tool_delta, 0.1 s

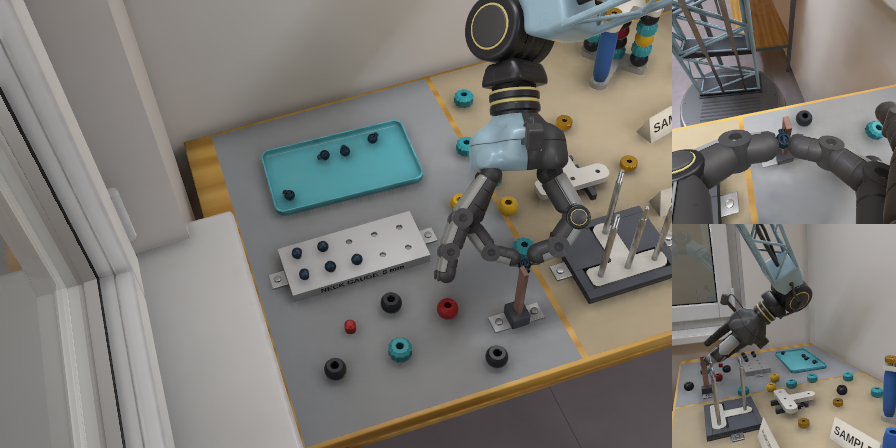R 160 836 592, 0 59 -81, -100 0 -1, 7, tips 0 -17 158, 30 94 176, 0 14 161, -30 94 176. Base. Camera 1715, -6 78 62, 100 8 0

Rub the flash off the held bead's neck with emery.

R496500506500500500493t500511493i500500500m500485491r500500500 B500500500
